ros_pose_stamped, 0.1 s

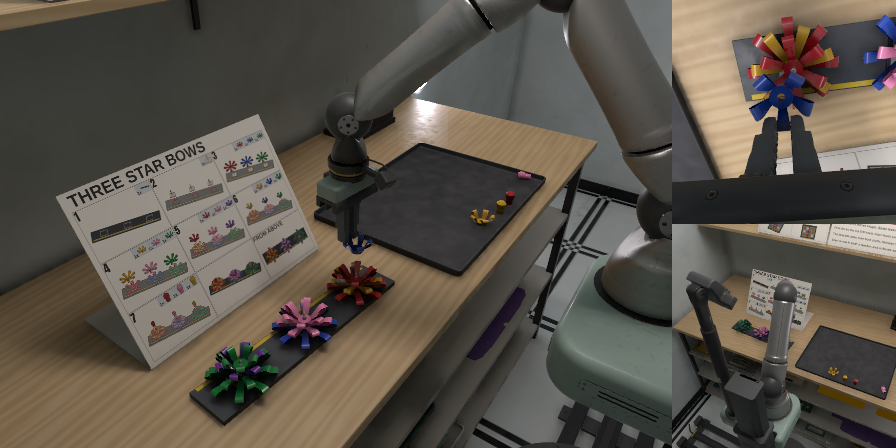R 516 183 913, 0 0 -100, 12 99 0, 11. Camera 50 863 1455, 49 -68 -53, -81 -59 0
pose: {position: {x: 0.5158, y: 0.1826, z: 0.9135}, orientation: {x: -0.060, y: -0.998, z: 0.001, w: 0.000}}
gripper: {position: 0.0114}

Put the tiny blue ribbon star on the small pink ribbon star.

pose: {position: {x: 0.5150, y: 0.2363, z: 0.9135}, orientation: {x: -0.060, y: -0.998, z: -0.001, w: -0.001}}
gripper: {position: 0.0063}
